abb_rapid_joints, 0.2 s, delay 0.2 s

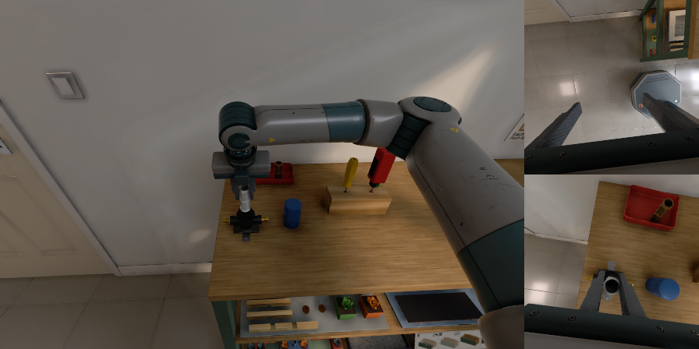R joints 99 18 -90 109 -101 91 -87, 603 -6 122, 34 -2 -94, -5 -100 0, 28. L joints 19 120 2 122 126 -94 28, 342 478 287, 0 0 -100, 0 -100 0, 128. Torso joints 630. Base. Head -6 36. Camera 141 -7 522, 81 -9 -58, -10 -99 0
T_ROB_R: MoveAbsJ [98.8,18.0,-89.5,108.6,-101.3,91.3,-86.8], vmax, fine, tool0;
T_ROB_R: g_MoveTo 28.5;
T_ROB_L: MoveAbsJ [19.0,119.6,2.4,121.5,126.0,-93.6,28.3], vmax, fine, tool0;
T_ROB_L: g_MoveTo 128.0;
Set_torso [630.1];
Set_base [0.0,0.0,0.0];
Set_head [-6.0,35.5];

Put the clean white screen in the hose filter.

T_ROB_R: MoveAbsJ [98.1,18.0,-90.0,108.6,-102.1,90.9,-86.7], vmax, fine, tool0;
T_ROB_R: g_MoveTo 22.5;
Set_base [0.0,-0.1,0.0];
Set_head [-5.8,35.5];
